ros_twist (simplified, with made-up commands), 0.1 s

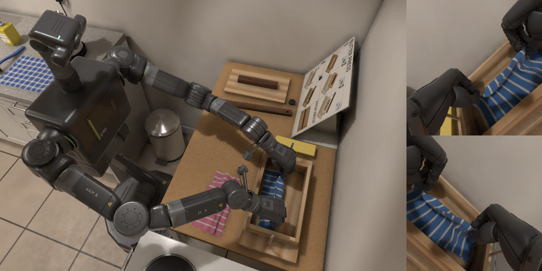R 713 -56 78, 22 5 -97, 95 22 22, 0, tips 15 38 125, 20 51 126, 5 49 126, -12 47 122, -28 49 109. L 711 113 78, 22 -4 -97, -96 19 -22, 0, tips 14 -40 125, 20 -51 126, 4 -50 126, -13 -47 122, -28 -49 110. Base. Camera 659 -444 1045, -25 52 -81, 93 35 -6

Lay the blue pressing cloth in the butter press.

right_twist: {linear: {x: 0.068, y: -0.001, z: -0.071}, angular: {x: 0.07, y: -0.10, z: 0.01}}
right_gripper: {position: 0.000}
right_thumb: {thumb_x: 0.000, thumb_y: 0.000, thumb_z: 0.000}
right_index: {index_x: 0.000, index_y: 0.000, index_z: 0.000}
right_middle: {middle_x: 0.000, middle_y: 0.000, middle_z: 0.000}
right_ring: {ring_x: 0.000, ring_y: 0.000, ring_z: 0.000}
right_little: {little_x: 0.000, little_y: 0.000, little_z: 0.000}
left_twist: {linear: {x: 0.063, y: -0.006, z: -0.072}, angular: {x: 0.00, y: -0.10, z: -0.01}}
left_gripper: {position: 0.000}
left_thumb: {thumb_x: 0.000, thumb_y: 0.000, thumb_z: 0.000}
left_index: {index_x: 0.000, index_y: 0.000, index_z: 0.000}
left_middle: {middle_x: 0.000, middle_y: 0.000, middle_z: 0.000}
left_ring: {ring_x: 0.000, ring_y: 0.000, ring_z: 0.000}
left_little: {little_x: 0.000, little_y: 0.000, little_z: 0.000}
cmd_vel: {linear: {x: 0.000, y: 0.000}, angular: {z: 0.00}}
